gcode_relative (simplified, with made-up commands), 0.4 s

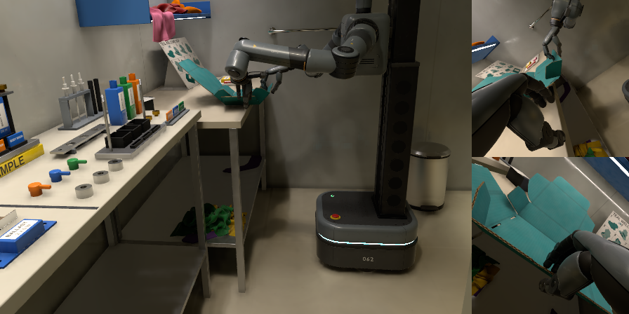R 459 -33 840, 27 3 -96, 96 2 27, 18, tips 17 29 124, 25 64 125, 6 64 125, -14 64 121. L 514 347 866, 3 -27 -96, -6 96 -27, 53, tips 17 -14 123, 27 -83 125, 6 -86 125, -16 -84 121. Base. Camera 284 1885 1187, 17 -93 -33, -99 -16 -5

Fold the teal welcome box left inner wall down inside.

T1 G91 G1 X-0.1 Y0.1 Z-0.4 A0.0 B0.5 C0.0 S2.2
T1 M100 (thumb) 0.0 7.6 0.1
T1 M100 (index) -0.6 -6.0 0.1
T1 M100 (middle) 0.0 -6.0 0.1
T1 M100 (ring) 0.5 -7.1 0.0
T2 G91 G1 X2.5 Y-15.9 Z-4.0 A0.5 B-0.1 C-0.5 S57.0
T2 M100 (index) -0.5 0.9 0.1
